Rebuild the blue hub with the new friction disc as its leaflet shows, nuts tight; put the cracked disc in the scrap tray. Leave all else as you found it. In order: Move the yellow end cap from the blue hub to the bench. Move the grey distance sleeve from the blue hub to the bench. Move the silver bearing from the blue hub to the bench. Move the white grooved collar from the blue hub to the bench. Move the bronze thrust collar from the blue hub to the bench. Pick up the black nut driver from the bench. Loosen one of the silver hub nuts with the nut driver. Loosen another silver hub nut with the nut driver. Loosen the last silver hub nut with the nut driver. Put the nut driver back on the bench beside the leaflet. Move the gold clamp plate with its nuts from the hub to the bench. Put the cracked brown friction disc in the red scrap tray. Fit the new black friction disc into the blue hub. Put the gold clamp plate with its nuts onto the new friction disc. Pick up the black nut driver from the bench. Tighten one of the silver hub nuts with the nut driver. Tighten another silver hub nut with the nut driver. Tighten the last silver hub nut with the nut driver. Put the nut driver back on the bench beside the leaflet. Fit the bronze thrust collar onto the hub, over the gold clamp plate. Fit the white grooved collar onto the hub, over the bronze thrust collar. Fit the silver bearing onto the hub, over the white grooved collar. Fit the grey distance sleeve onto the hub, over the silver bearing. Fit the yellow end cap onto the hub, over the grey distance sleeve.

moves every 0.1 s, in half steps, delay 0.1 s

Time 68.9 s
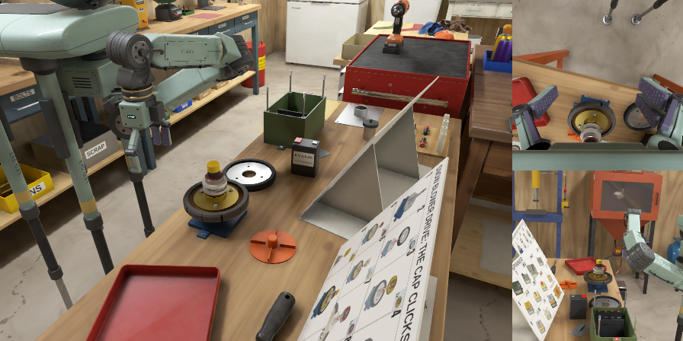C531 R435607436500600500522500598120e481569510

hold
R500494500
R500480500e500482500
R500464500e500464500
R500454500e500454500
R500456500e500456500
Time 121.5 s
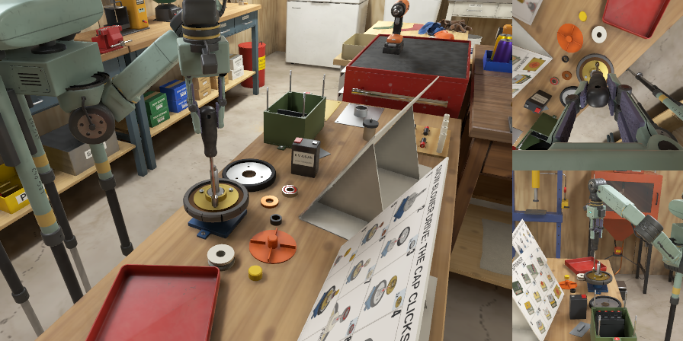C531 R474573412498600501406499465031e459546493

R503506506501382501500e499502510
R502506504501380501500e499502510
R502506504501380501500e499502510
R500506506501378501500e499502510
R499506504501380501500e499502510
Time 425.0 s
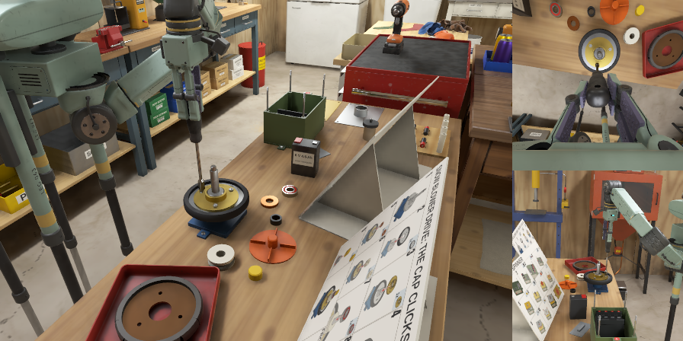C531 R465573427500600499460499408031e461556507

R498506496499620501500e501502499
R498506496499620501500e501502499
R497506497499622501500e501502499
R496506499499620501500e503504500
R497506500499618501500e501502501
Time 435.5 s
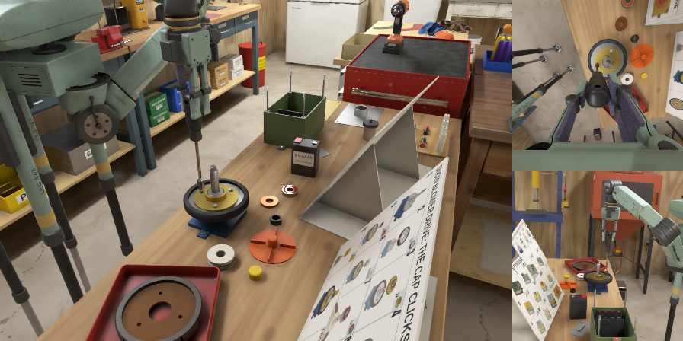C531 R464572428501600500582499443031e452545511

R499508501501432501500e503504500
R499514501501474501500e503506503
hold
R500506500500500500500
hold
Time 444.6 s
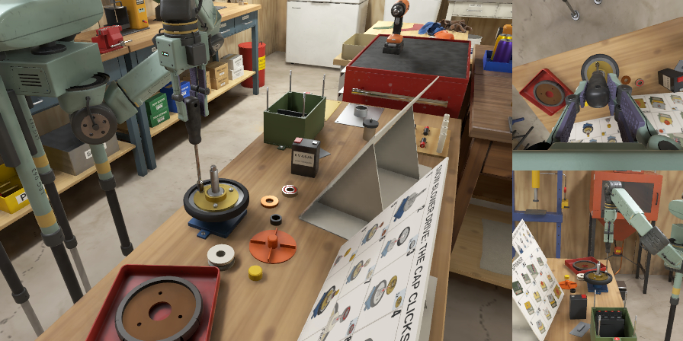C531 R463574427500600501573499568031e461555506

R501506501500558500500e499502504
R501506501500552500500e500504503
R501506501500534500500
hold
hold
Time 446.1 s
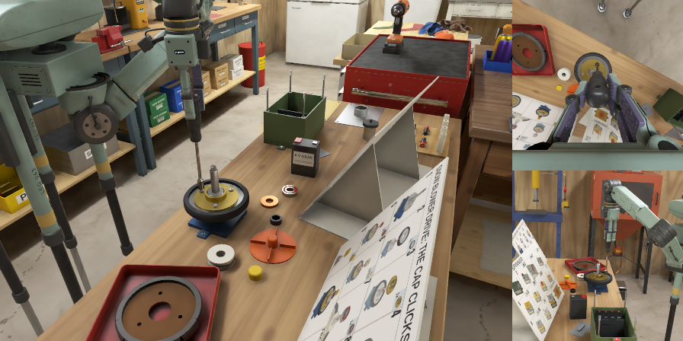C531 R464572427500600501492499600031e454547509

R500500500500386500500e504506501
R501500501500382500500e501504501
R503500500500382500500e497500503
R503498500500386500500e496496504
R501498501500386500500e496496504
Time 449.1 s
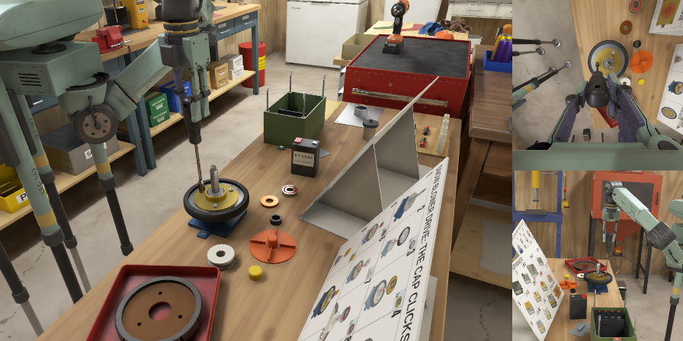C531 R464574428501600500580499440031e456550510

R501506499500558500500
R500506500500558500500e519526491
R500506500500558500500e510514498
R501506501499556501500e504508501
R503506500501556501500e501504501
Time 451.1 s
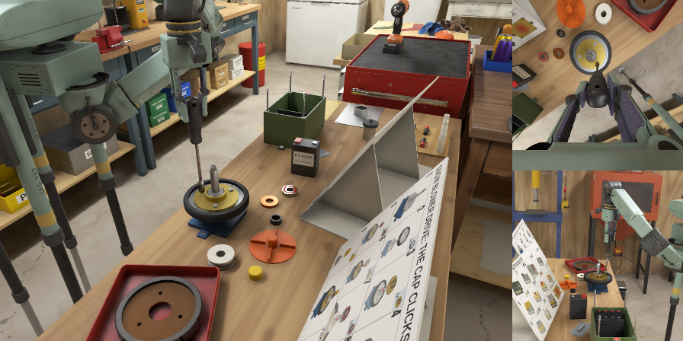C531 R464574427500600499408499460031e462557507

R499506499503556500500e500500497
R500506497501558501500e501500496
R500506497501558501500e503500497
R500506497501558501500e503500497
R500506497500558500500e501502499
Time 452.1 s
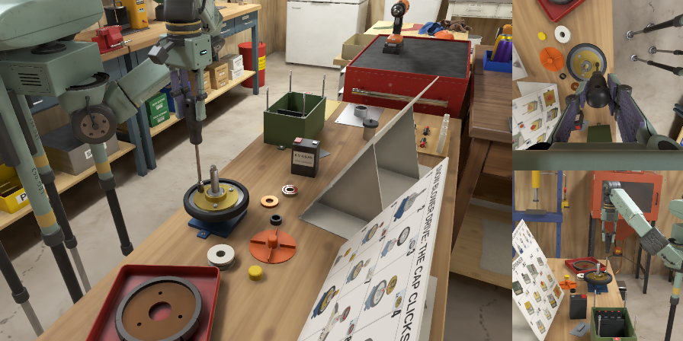C531 R464574427499600500420499559031e461556506

R503506500500558500500e499502501
R501506501499556499500e499502504
R500506500499556499500e499502504
R500506500500558500500e499502504
R499506501500558500500e500502503
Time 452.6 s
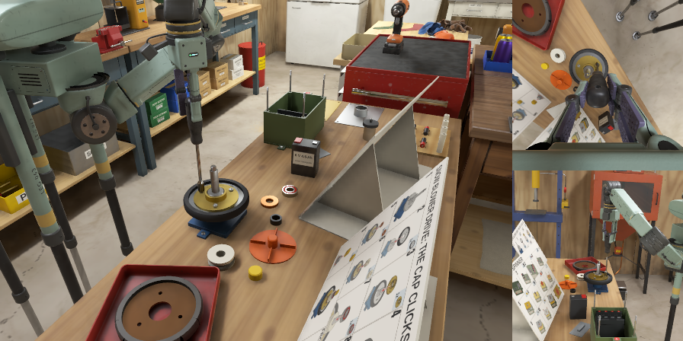C531 R464574427499600501459499591031e461556506

R497506500500558500500e502504504
R497502500500558500500e500500500
R497500500501558501500e500500500
R497500500501558501500e500500500
R497500500501556501500e501500499
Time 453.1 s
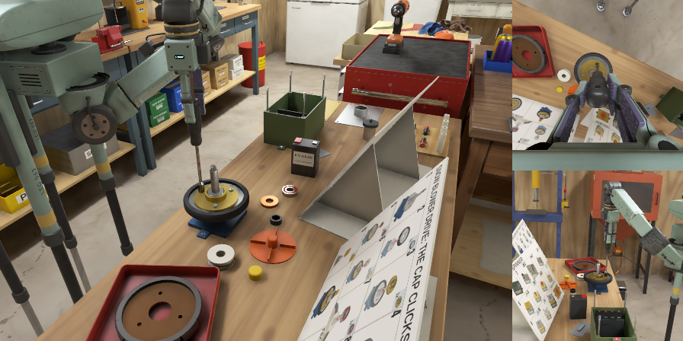C531 R464574427500600501512499599031e461556507

R499500499501556501500e501500499
R499500499500556503500e503500497
R500500497500554503500e503502497
R500500497499544501500e501502499
R499500499499530501500
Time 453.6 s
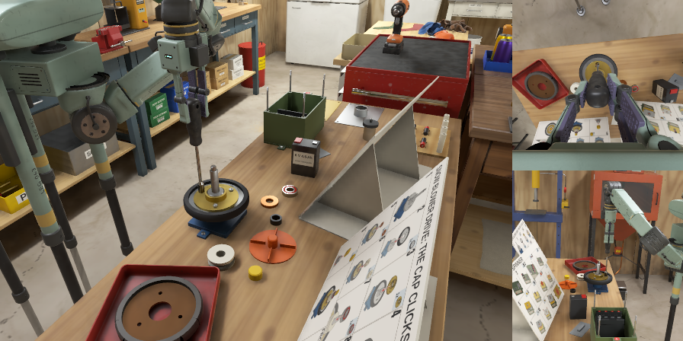C531 R464574427500600501557499582031e461555506

R500500500499524501500e503504500
R500500500499522501500
R501500499499522501500e501504501
R501500499499522501500
R500500500500522500500e501502501
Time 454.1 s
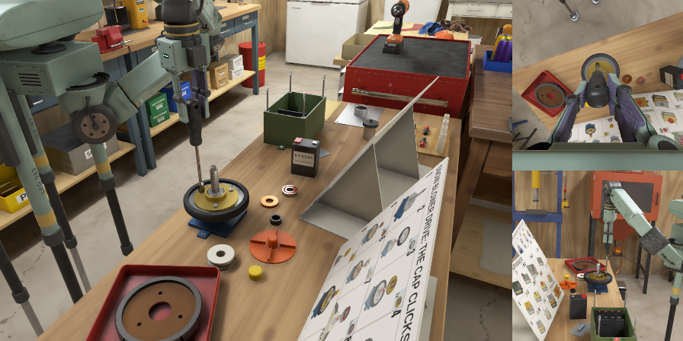C531 R464574427500600501571499570031e461555506

R500500500499522499500
R500500500499524499500e500502503
R500500500500524500500
R500500500500524500500e500502500
R500500500500524500500
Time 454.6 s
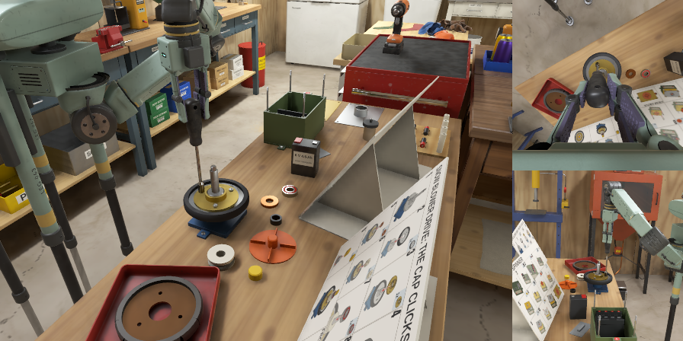C531 R464574427501600501582499557031e461556506

R500500500500524500500e500502500
R500500500500500500500e499498501
hold
hold
hold
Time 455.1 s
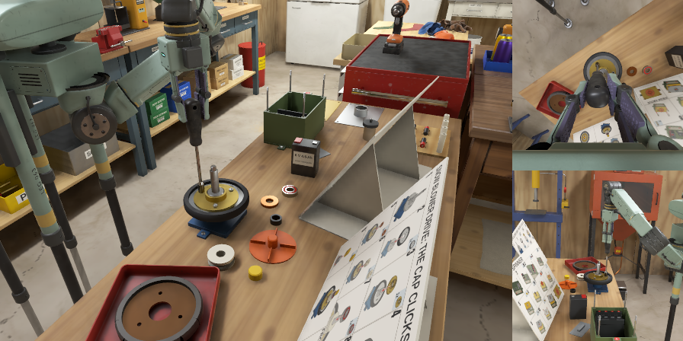C531 R464575427501600501585499552031e461555506

hold
R499484501500498500500
R497470497e484474497
R496474475499494501500e485468484
R499488448494484503500
R520498427488466508500
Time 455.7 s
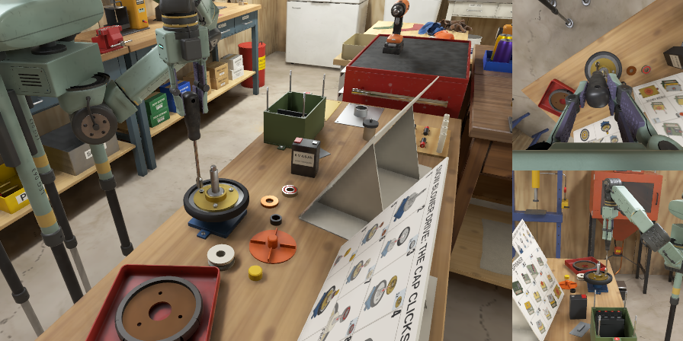C531 R463570425500600500584500555031e459551505

R547500418482450514500
R568504419480436519500e526520456
R578512420477426525500e533536460
R572526417478418534500
R562536413479412541500
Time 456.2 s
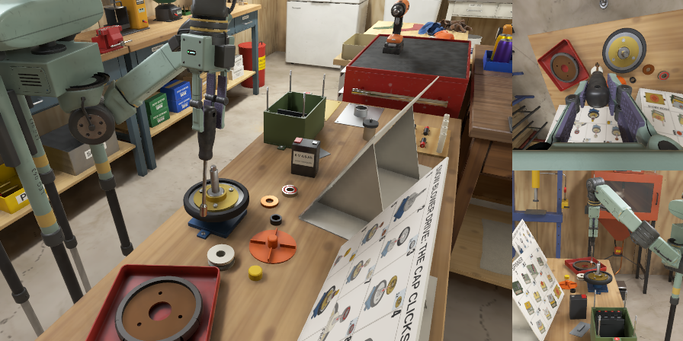C531 R476571404488598483547520586031e464553492

R555542412482412546500e535562473
R552546412486414552500e535570473
R549552413487418559500e530562473
R545554411490424561500
R542554409496432561500
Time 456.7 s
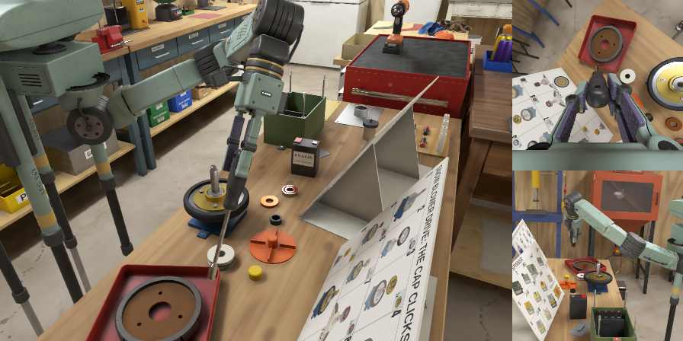C531 R490581383473586456468535588031e472567484

R539556409497440560500
R535562410499450555500
R530568416500458551500
R521570435499468540500
R515570454500476530500
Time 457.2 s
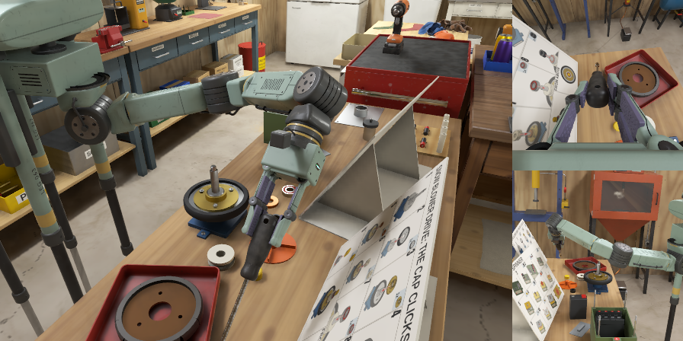C531 R501598356460564435414499551031e476582469

R511558470498484520500
R509544481501492511500
R507534498506500503500
R508530510513504498500
R511538518519506493500
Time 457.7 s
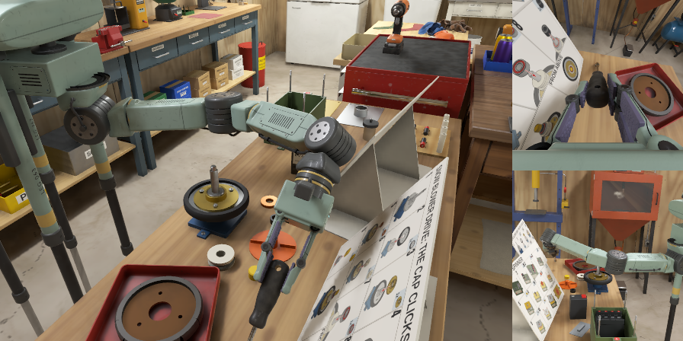C531 R504612349458559431410484541031e477592464

R512544516524510492500
R509548514525510490500
R508550512525510490500
R508548512524510489500
R505550510524510489500
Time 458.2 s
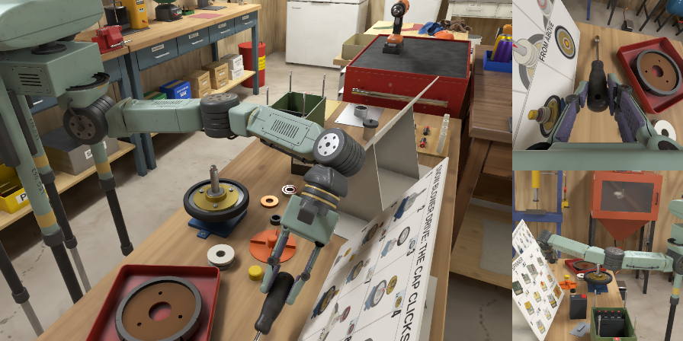C531 R506624353458573446412482545032e475590455

R503546506522510490500
R503542503519510491500
R501530501514506491500
R500522500511504494500
hold
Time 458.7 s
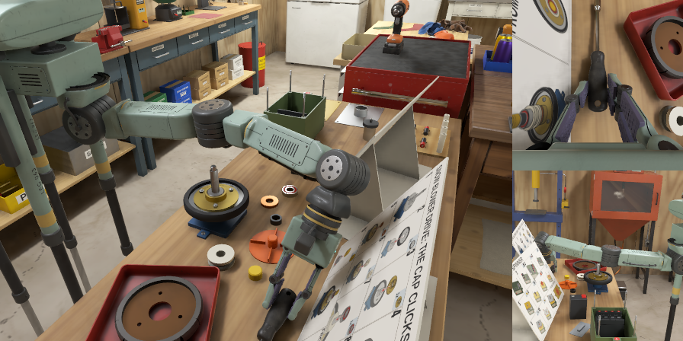C531 R507634355459583461415481549032e473591446

R499504499504500498500
hold
hold
R500500500500500500500
hold
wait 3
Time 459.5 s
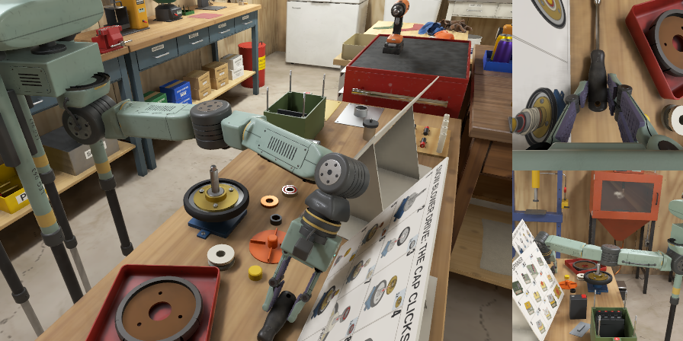C531 R507636355460585465415481549032e472590444

hold
hold
hold
R500500500500500500520
hold
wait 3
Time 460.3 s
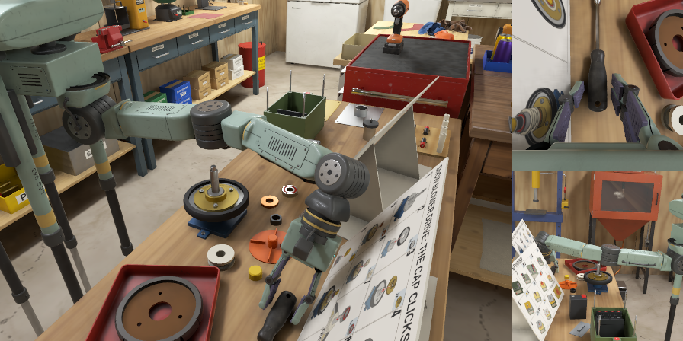C531 R507636355460585465415481549050e472590444

hold
R500494500
R500474500
R500450500501500499500
R499426504504500496500
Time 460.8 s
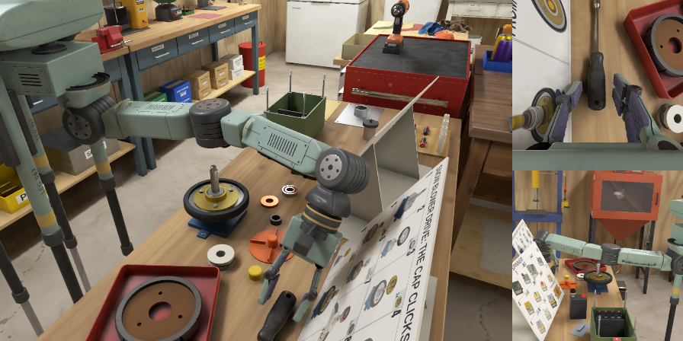C531 R508633355460585465415481549052e472589444

R498416520507498493500
R498426552508498491500
R497450584510500492500
R498474603511500491500
R497490611511500488500
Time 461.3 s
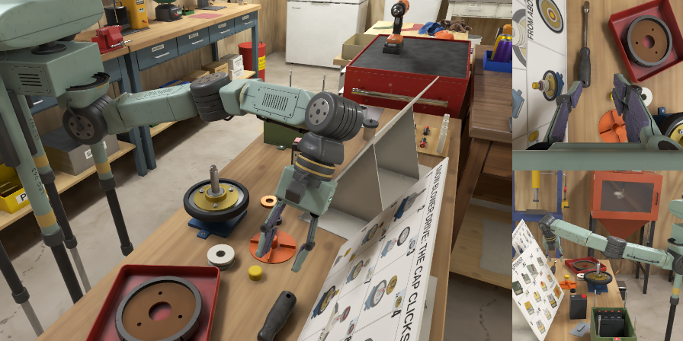C531 R507614368467590470413484547052e473577454

R496498615512500487500
R496500615514500488500e491466608
R496500612514500488500
R496500609514502488500
R496500612514502488500e482488589
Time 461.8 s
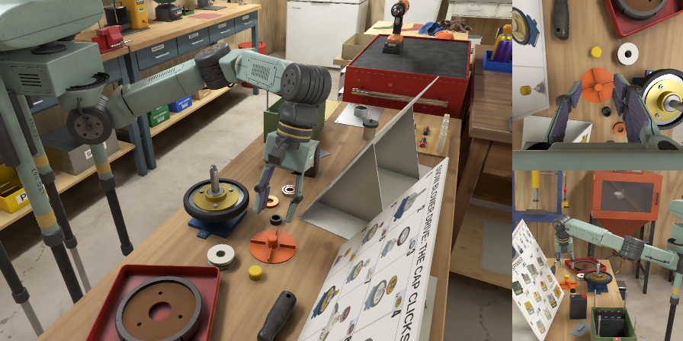C531 R506614398480596480411491545052e473568484

R496500612514500488500e480500587
R496502615514498488500
R497504611514500488500
R497520602514500488500
R496544591512500489500e481528566
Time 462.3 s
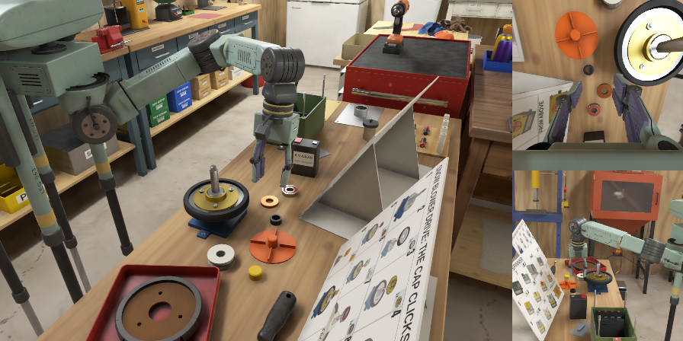C531 R505614428493599492410497544052e465565508

R499570558510500492500e495548547
R499586528508500494500e503542524
R499576507507500495500
R499552501504500496500
R500528500
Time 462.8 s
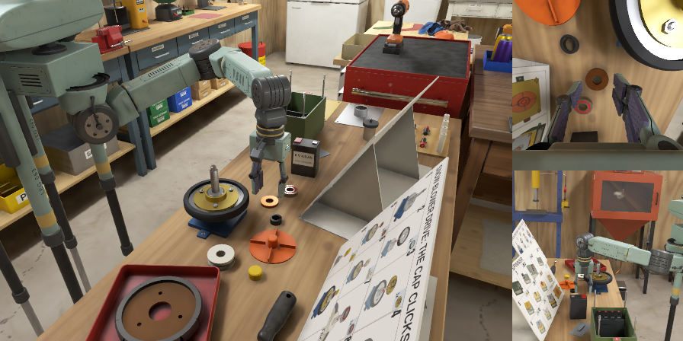C531 R504633439499600499410500544052e463573519

hold
hold
R499502499500500500503
R500514497
R500524497
R500518497
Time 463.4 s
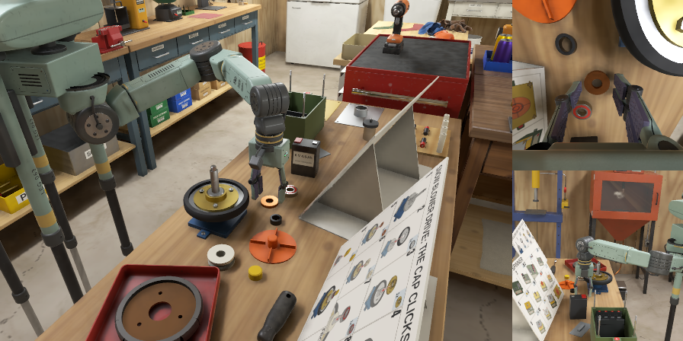C531 R504636439500600500410500544055e463575519

hold
hold
hold
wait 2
R500500500501502501460
R500500500501502501460
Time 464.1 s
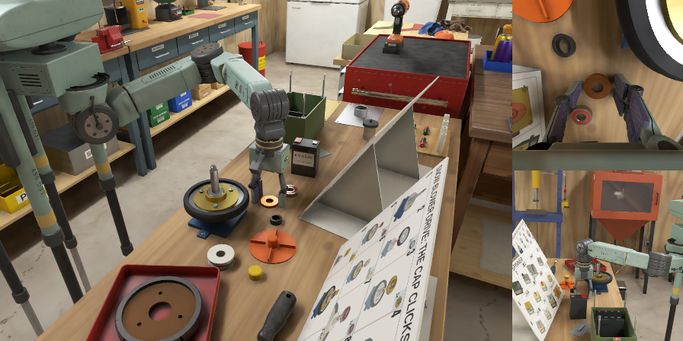C531 R504638438500600500410500544055e464576519

R500500500500500500460
R500500500500500500460
R500500500500500500490
R500500500500500500490
R500490500500500500490
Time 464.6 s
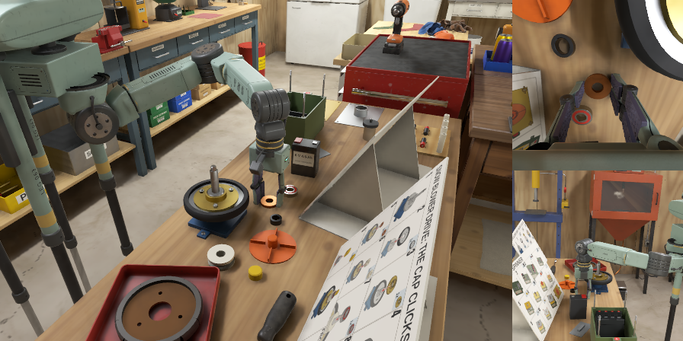C531 R504638438500600500410499544043e464576519

R500472500
R500450500
R500430500
R499416499
R496406496
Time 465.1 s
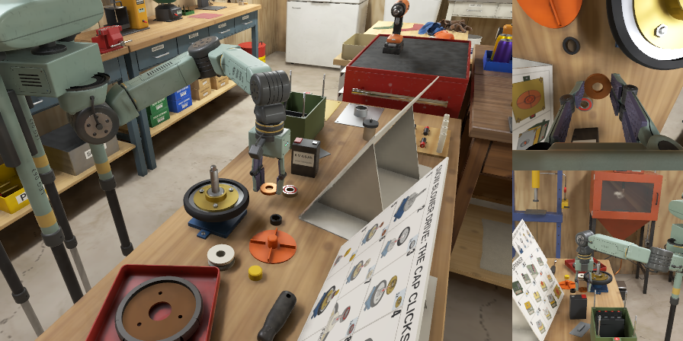C531 R504626438500600500410500544043e463571518

R482406490
R461412481
R440424470
R426442463e496478486
R421452459e508494483
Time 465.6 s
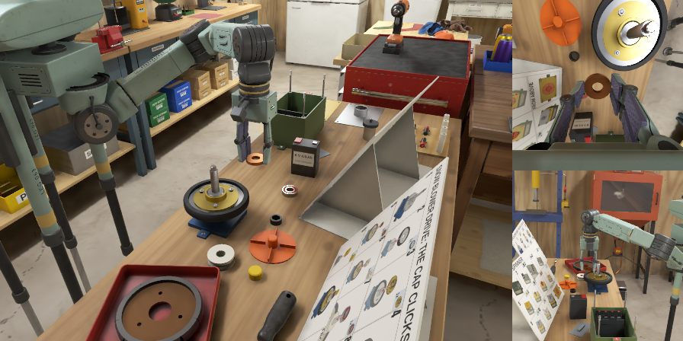C531 R494603433500600500410500544043e459560515

R419460459e505488480
R423470463
R435488468
R456508477e515516487
R481522488e524538495
